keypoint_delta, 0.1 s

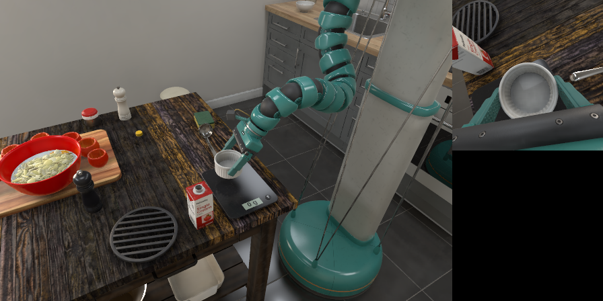R 7 610 711, -57 81 -13, -23 0 97, 88. Camera 702, 0 62 78, 100 0 0

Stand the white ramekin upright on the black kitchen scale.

R518518488499501506501502494
